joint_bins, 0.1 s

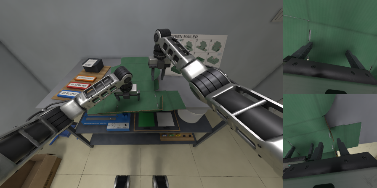R joints 74 -1 -38 40 40 -112 22, 575 -95 121, -11 0 -99, 8 -100 0, 45. L joints 51 17 -56 89 40 -98 54, 503 78 17, 22 1 -97, 3 -100 0, 110. Torso joints 417. Base. Head 0 46. Camera 119 0 452, 70 0 -72, 0 -100 0

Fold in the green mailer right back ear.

122 129 127 131 127 131 128 104 128 128 128 128 128 128 128 255 128 128 128 128 128 128
